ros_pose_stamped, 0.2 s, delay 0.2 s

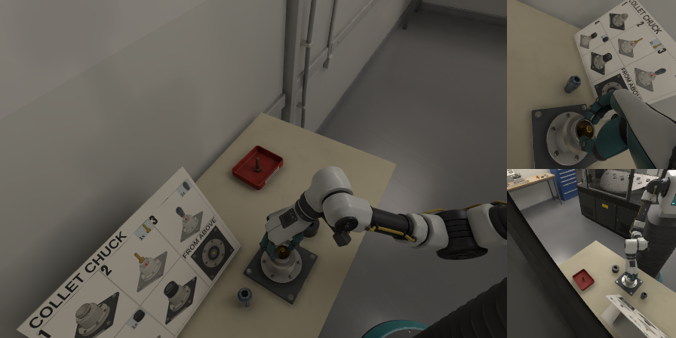R 547 -267 103, 0 0 -100, 97 24 0, 28, tips 15 25 124, 24 69 125, 6 68 126, -10 41 66, -22 39 59. Base. Camera 606 73 815, 1 -65 -76, -100 3 -3
pose: {position: {x: 0.5472, y: -0.2670, z: 0.1030}, orientation: {x: -0.616, y: -0.788, z: 0.001, w: 0.002}}
gripper: {position: 0.0282}
thumb: {thumb_x: 0.0151, thumb_y: 0.0250, thumb_z: 0.1242}
index: {index_x: 0.0238, index_y: 0.0686, index_z: 0.1251}
middle: {middle_x: 0.0058, middle_y: 0.0679, middle_z: 0.1255}
ring: {ring_x: -0.0103, ring_y: 0.0405, ring_z: 0.0659}
little: {little_x: -0.0217, little_y: 0.0394, little_z: 0.0591}
base: {forward: 0.0000, left: 0.0000, turn_left: 0.000}

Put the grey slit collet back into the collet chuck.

pose: {position: {x: 0.5641, y: -0.2506, z: 0.1269}, orientation: {x: -0.595, y: -0.799, z: -0.044, w: -0.079}}
gripper: {position: 0.0530}
thumb: {thumb_x: 0.0152, thumb_y: 0.0129, thumb_z: 0.1241}
index: {index_x: 0.0238, index_y: 0.0806, index_z: 0.1251}
middle: {middle_x: 0.0058, middle_y: 0.0810, middle_z: 0.1255}
ring: {ring_x: -0.0104, ring_y: 0.0403, ring_z: 0.0657}
little: {little_x: -0.0214, little_y: 0.0394, little_z: 0.0591}
base: {forward: 0.0001, left: 0.0000, turn_left: 0.000}
